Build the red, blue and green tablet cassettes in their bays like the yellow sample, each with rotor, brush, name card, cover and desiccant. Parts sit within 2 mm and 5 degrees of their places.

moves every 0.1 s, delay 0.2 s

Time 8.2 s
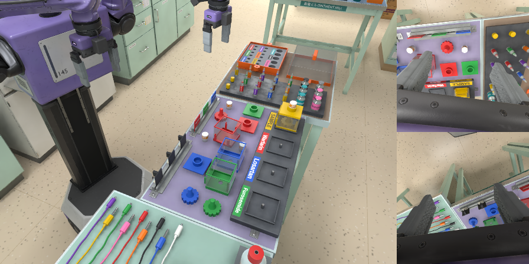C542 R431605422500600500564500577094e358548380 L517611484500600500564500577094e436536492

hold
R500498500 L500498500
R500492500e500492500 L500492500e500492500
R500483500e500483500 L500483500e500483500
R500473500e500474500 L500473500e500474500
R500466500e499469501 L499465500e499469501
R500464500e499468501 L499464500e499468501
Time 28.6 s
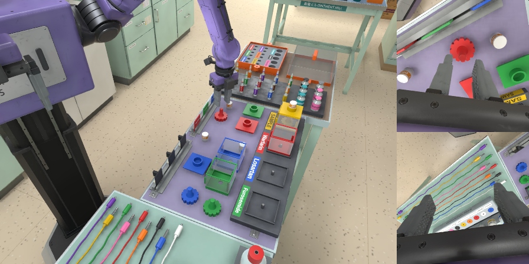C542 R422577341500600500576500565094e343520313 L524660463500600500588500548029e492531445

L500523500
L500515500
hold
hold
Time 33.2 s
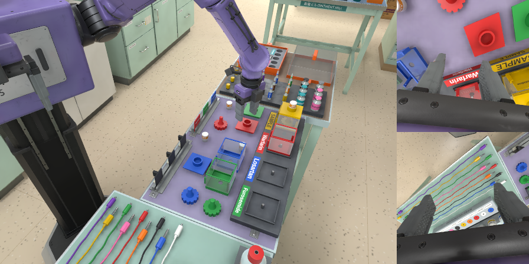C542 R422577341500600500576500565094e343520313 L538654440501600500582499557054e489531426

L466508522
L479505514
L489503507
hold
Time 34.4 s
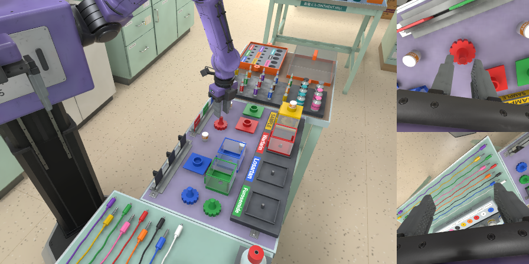C542 R422577341500600500576500565094e343520313 L523663450500600500581500559030e492532435

L500515500
hold
hold
hold
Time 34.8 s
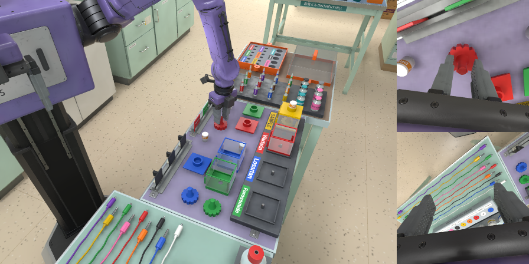C542 R422577341500600500576500565094e343520313 L522669450500600500581500559030e495536437

hold
L500500500500500500470
hold
hold
hold
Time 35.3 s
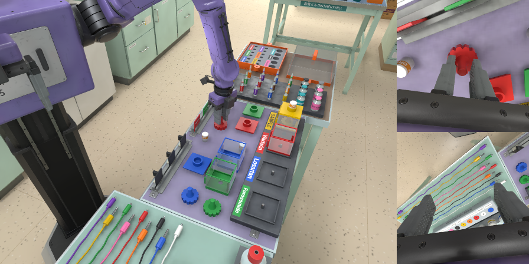C542 R422577341500600500576500565094e343520313 L522670450500600500581500559013e495536437

L501496499
L503489498
L511481492500499500500
L523472484500497500500
L537467475500495500500
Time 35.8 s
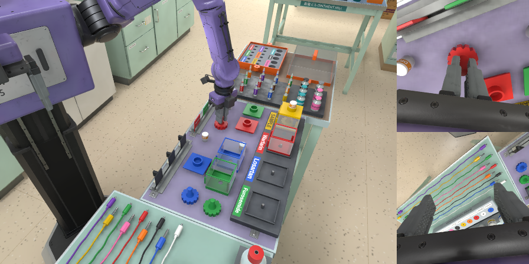C542 R422577341500600500576500565094e343520313 L523668450500600500580500559012e494535436

L547464468500493500500e489497459
L553463463500493500500
L556463461500492500500
L558463460500492500500
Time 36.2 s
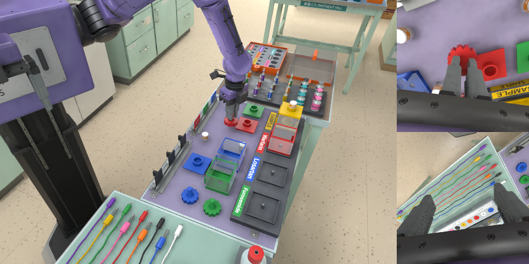C542 R422577341500600500576500565094e343520313 L535658442500600500577500564012e491533426

L558462460500492500500
L558463460500492500500
L558463460500492499500
L556472461500492499500
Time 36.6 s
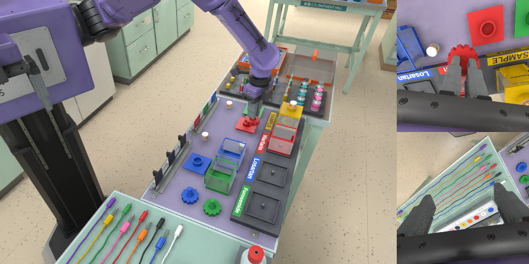C542 R422577341500600500576500565094e343520313 L552647430499600500571500570012e490536418

L553487464500493499500
L543503471500494500500
L529515481
L516517490
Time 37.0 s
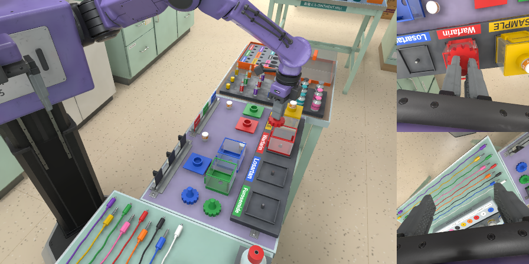C542 R422577341500600500576500565094e343520313 L568641419499600501566500575012e494546417

L507513496
hold
hold
hold
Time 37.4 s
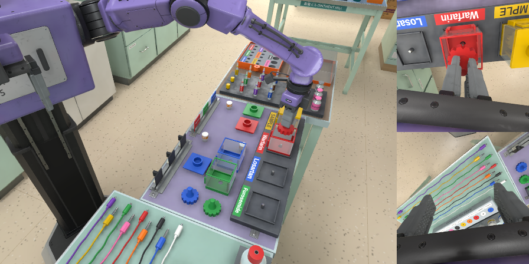C542 R422577341500600500576500565094e343520313 L572645416499600500565500576012e497553418

hold
hold
L499506501e500505496
L499512501
L499522500
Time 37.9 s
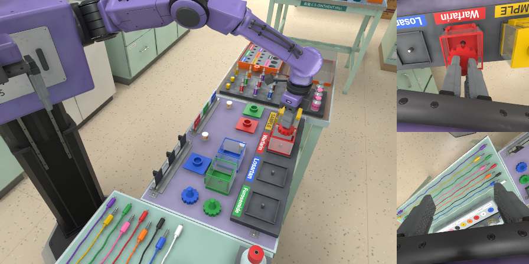C542 R422577341500600500576500565094e343520313 L572645416500600500565500576012e497553418

L500529500
L500534500
L500535500
L500530500
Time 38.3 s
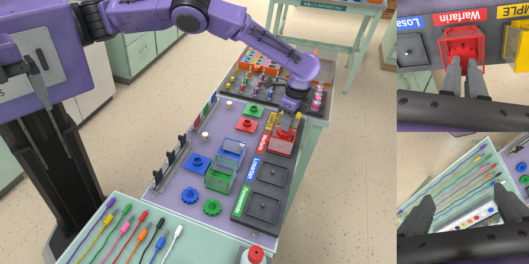C542 R422577341500600500576500565094e343520313 L572651416499600500565500576012e498558417

L500523500
L500517500
L500513500
L499511501
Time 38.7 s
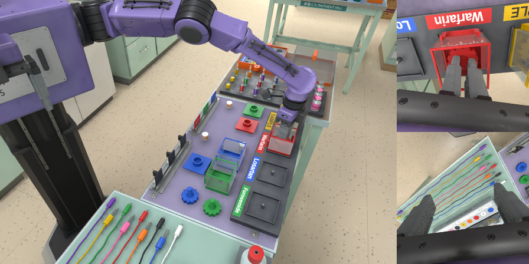C542 R422577341500600500576500565094e343520313 L572660416499600500565500576012e499564418

L500509500
hold
L500503500
hold
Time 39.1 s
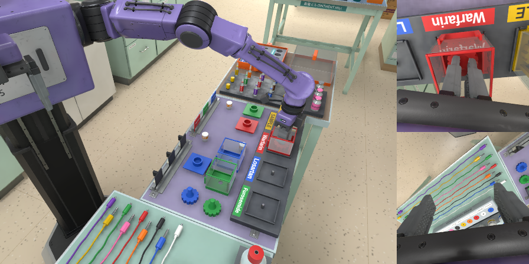C542 R422577341500600500576500565094e343520313 L572664416500600500565500576012e500567418

hold
hold
L500501500500500500510
hold
hold
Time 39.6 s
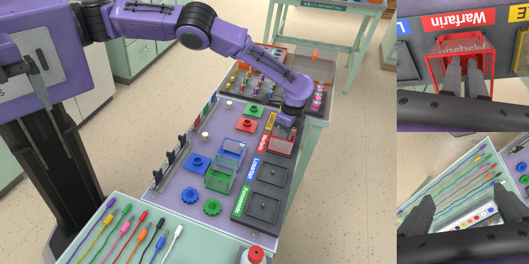C542 R422577341500600500576500565094e343520313 L572664416500600500565500576012e500567418

hold
L500495500
L499488500
L500477500
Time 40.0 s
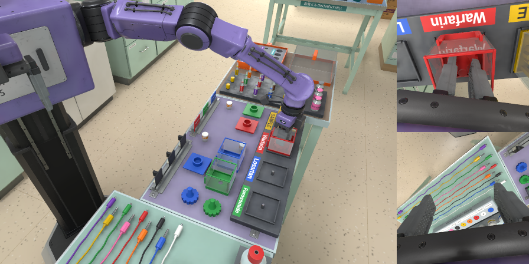C542 R422577341500600500576500565094e343520313 L572664416500600500565500576022e500567418

L499465500
L492456500
L480451501e483448488
L462456501500499501531
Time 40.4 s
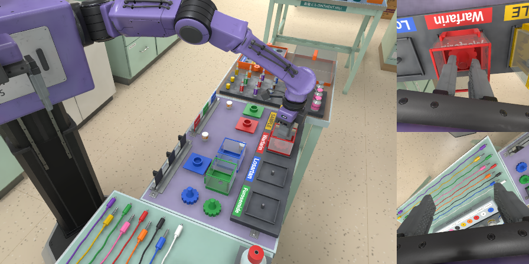C542 R422577341500600500576500565094e343520313 L572656416500600500565500576022e499560417

L445469503501495502500
L433484504501493502500
L425497504502491502500
L423504505502492502500
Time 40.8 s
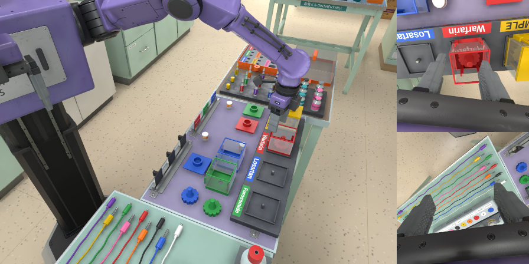C542 R422577341500600500576500565094e343520313 L559645416499600500562500578053e491542412

L421508504502492502500
L421510504501492503500e468471487
L420511504501492503500
L421511504501493503500
